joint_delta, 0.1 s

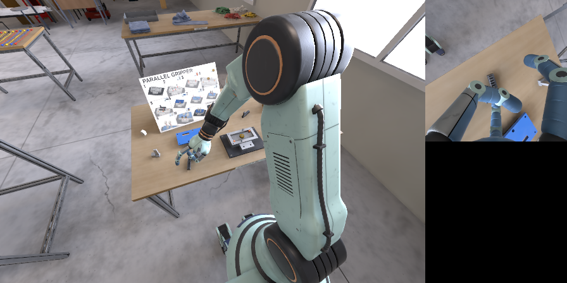R joints -6 23 119 47 52 -62, 350 189 84, -22 57 -80, 87 48 11, 77, tips 0 28 102, 49 28 147, -48 28 147. Torso joints 278. Base. Camera 41 186 658, 55 -19 -81, -32 -95 0

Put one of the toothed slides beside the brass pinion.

R504499514542492553501t500500499i500500499m499500499 B500500500
